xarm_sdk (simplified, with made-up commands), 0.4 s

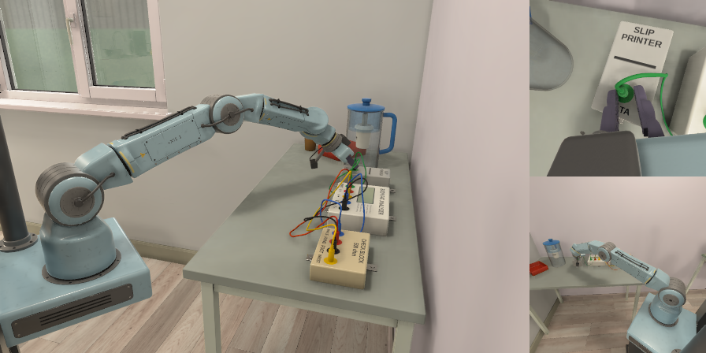R 891 -16 863, 65 -29 -70, -39 -92 2, 21. Base. Camera -16 -880 1268, 51 78 -35, 84 -55 0
arm.set_servo_cartesian([891.2, -16.4, 862.9, 178.5, -45.2, -22.1])
arm.set_gripper_position(252)
base.move(0.0, 0.0, 0.0)

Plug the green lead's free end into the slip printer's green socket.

arm.set_servo_cartesian([885.0, -13.8, 868.6, 178.5, -45.1, -22.1])
base.move(0.2, 0.1, 0.0)
